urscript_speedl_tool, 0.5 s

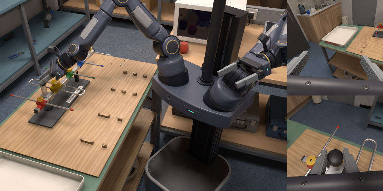R -466 775 1087, -80 58 -16, -20 0 98, 32. L 296 551 792, -90 31 -32, -24 27 93, 110. Base. Camera 972, 1 62 78, 100 -1 0

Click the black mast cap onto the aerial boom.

speedl(in_tool([-0.014, -0.001, 0.018, 0.00, 0.00, 0.00]), a=5) # right
rq_move(254) # right
speedl(in_tool([0.000, 0.000, 0.000, 0.00, 0.00, 0.00]), a=5) # left
rq_move(0) # left
set_base([0.000, 0.000, 0.000])
